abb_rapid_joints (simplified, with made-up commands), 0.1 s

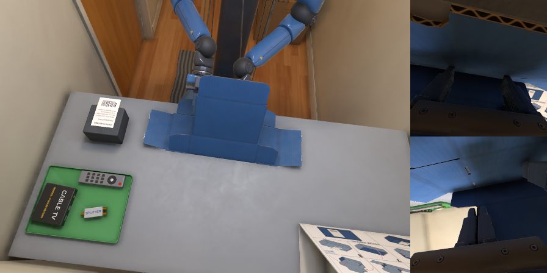R joints -28 -22 115 -39 -43 46, 465 -117 90, 87 -2 -49, 2 100 0, 7. L joints -41 -10 95 -49 -47 63, 481 29 21, 84 0 -54, 0 100 0, 83. Torso joints 756. Base. Camera 923 -73 896, -41 0 -91, -11 99 5
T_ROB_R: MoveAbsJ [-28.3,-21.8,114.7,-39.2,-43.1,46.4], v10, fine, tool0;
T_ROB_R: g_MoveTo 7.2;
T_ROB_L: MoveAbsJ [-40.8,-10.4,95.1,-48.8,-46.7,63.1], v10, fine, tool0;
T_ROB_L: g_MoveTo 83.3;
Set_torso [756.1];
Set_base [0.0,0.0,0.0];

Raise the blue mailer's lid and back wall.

T_ROB_R: MoveAbsJ [-32.2,-24.2,107.0,-53.5,-37.2,63.8], v600, fine, tool0;
T_ROB_R: g_MoveTo 0.0;
T_ROB_L: MoveAbsJ [-39.8,-10.0,93.4,-46.7,-46.4,61.8], v150, fine, tool0;
Set_torso [755.1];
Set_base [0.1,0.0,0.0];
